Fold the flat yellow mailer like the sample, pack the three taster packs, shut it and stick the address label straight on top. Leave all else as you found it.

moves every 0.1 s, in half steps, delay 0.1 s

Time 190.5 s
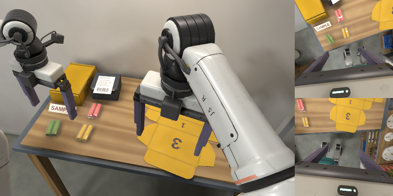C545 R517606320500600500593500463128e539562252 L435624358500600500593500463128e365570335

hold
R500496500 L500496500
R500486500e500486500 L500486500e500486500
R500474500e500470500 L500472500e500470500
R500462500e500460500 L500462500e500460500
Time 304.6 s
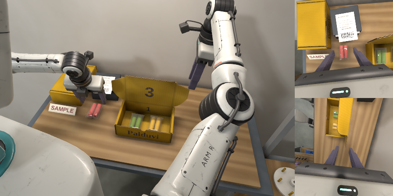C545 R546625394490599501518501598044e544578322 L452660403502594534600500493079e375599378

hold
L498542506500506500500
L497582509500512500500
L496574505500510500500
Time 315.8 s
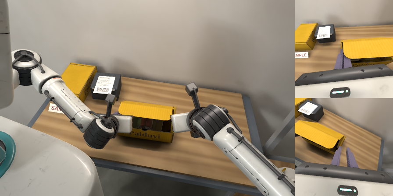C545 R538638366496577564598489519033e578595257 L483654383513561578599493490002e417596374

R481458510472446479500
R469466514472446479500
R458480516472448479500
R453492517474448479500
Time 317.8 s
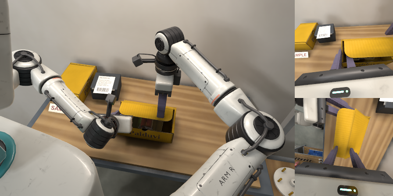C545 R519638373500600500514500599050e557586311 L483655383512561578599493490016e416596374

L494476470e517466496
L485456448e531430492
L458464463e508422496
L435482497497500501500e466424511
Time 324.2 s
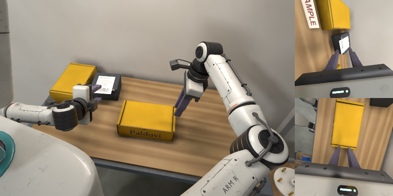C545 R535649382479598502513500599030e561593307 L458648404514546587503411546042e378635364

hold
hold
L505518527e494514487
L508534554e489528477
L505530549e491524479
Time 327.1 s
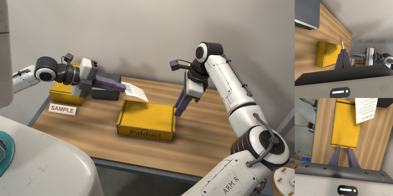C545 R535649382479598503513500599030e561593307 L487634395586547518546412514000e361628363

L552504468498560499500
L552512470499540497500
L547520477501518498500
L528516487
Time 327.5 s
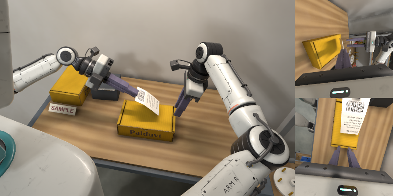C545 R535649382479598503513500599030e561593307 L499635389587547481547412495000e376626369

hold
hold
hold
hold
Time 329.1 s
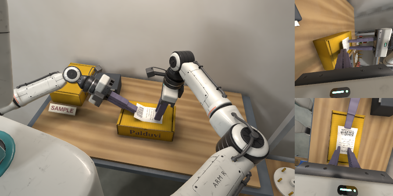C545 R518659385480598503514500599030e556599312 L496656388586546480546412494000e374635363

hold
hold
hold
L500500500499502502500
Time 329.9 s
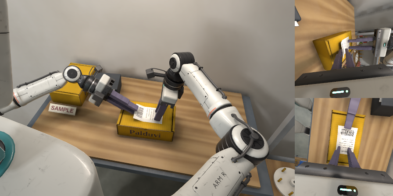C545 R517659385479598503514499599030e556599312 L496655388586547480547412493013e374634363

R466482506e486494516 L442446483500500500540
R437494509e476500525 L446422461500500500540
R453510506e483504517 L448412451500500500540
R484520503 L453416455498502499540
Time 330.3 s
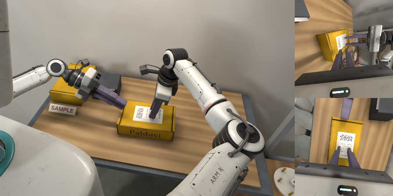C545 R510657386479598503514500599030e553597315 L484644384586547480547412493013e362630363

R500516500 L473450471498502499540
R502504501 L492482488500502500527
R502492501
R496484500
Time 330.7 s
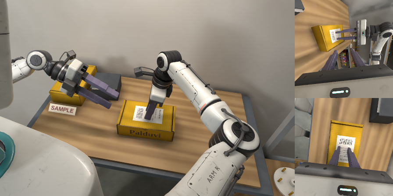C545 R508659386480598503514499599030e552598315 L478633377586547480547412493054e355625362

R464484504
R437494509
R452510508
R484522503
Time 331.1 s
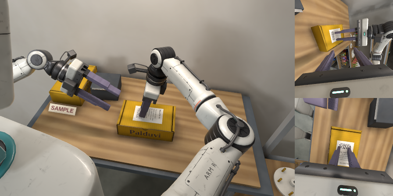C545 R501657387479598503514500599030e549597318 L478633378586547480547412493080e355625362

R502516501 L502500501
R502506501
hold
hold
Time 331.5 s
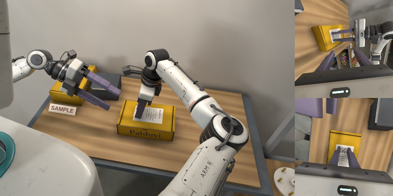C545 R499659387479598503514500599030e548599319 L478633378586547480547412493080e355625362

R523460496500500500540
R550420493500500500540
R583424488500500500540e536456473
R609452483498500499540
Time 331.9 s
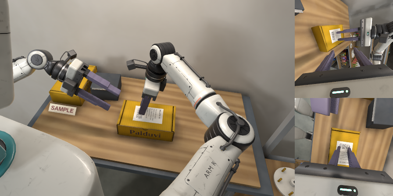C545 R504651387479598504514499599040e551595317 L478633378586547480547412493080e355625362

R622464481497500501519
R622466481 L500502500
R620466481
R611468482
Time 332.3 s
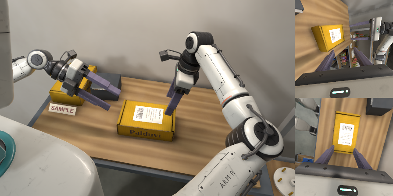C545 R530641383479598503514500599080e559590309 L478633378586547480547412493080e355625362

R568480489
R522494498501500498500
hold
hold
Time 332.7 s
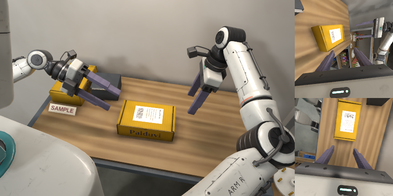C545 R546637381479598503514500599080e562588306 L478633378586547480547412493080e355625362

hold
hold
hold
hold
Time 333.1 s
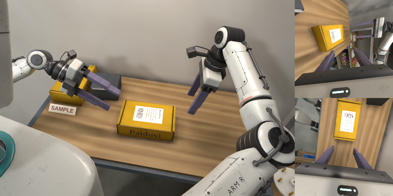C545 R546637381479598503514500599080e562587306 L478633378586547480547412493080e355625362

hold
hold
hold
hold
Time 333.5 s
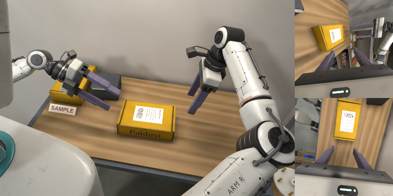C545 R545637381479598503514500599080e562587306 L478633378586547480547412493080e355625362

done
